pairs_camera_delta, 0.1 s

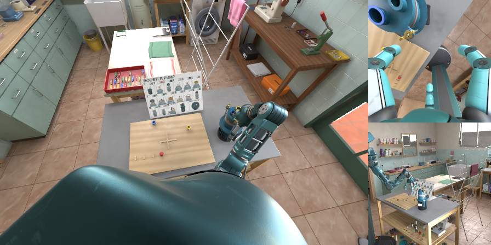R 269 39 685, 0 54 84, 21 82 -53, 130, tips 0 -74 152, 63 36 152, -63 37 153. Base. Head 34 57. Camera 899, 0 -54 -84

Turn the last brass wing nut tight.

position x=+0 y=+6 z=+9 grip=+1 thumb thumb_x=+0 thumb_y=+0 thumb_z=+0 index index_x=+0 index_y=+0 index_z=+0 middle middle_x=+0 middle_y=+0 middle_z=+0 | base forward=+0 left=+0 turn_left=+0.0
